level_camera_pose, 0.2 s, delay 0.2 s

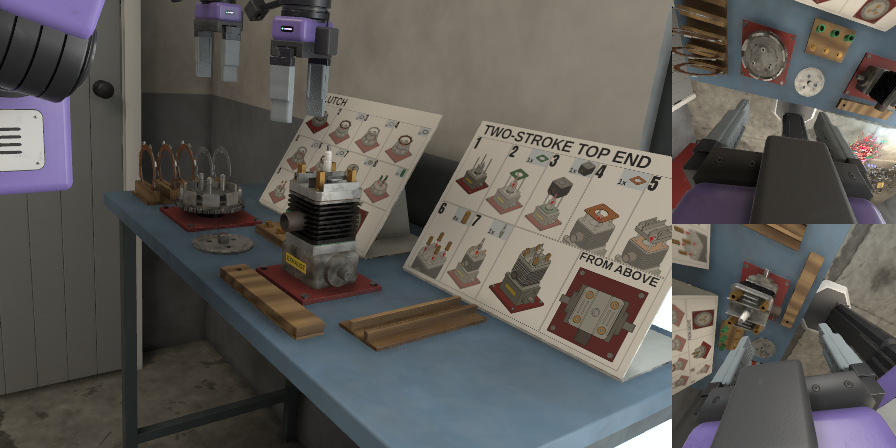R -45 91 878, 1 100 1, -40 1 -92, 94. L -220 66 1182, 0 100 0, 61 0 -79, 94. Base. Camera 371, 2 28 96, 100 -8 0
R489523469501600501460501408094 L445517545500600500561500421094 B500500500

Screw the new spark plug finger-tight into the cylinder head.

R488523469500600500463500407094 L445517546
